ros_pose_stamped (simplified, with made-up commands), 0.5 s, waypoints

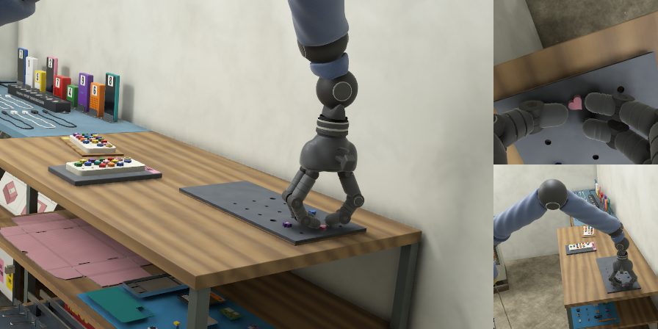R 290 -928 18, 1 0 -100, -11 99 0, 16, tips 0 -20 159, 15 19 160, -15 19 160. Base. Camera -1001 -502 429, 95 -20 -22, -18 -98 9
pose: {position: {x: 0.2902, y: -0.9278, z: 0.0175}, orientation: {x: -0.057, y: 0.998, z: -0.002, w: 0.004}}
gripper: {position: 0.0159}
thumb: {thumb_x: 0.0000, thumb_y: -0.0198, thumb_z: 0.1590}
index: {index_x: 0.0152, index_y: 0.0188, index_z: 0.1605}
middle: {middle_x: -0.0152, middle_y: 0.0185, middle_z: 0.1602}
base: {forward: 0.0000, left: 0.0000, turn_left: 0.000}

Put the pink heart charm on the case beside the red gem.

pose: {position: {x: 0.2915, y: -0.9275, z: 0.0171}, orientation: {x: -0.046, y: 0.999, z: -0.002, w: 0.004}}
gripper: {position: 0.0162}
thumb: {thumb_x: 0.0000, thumb_y: -0.0199, thumb_z: 0.1589}
index: {index_x: 0.0152, index_y: 0.0192, index_z: 0.1606}
middle: {middle_x: -0.0152, middle_y: 0.0187, middle_z: 0.1603}
base: {forward: 0.0001, left: 0.0000, turn_left: 0.000}
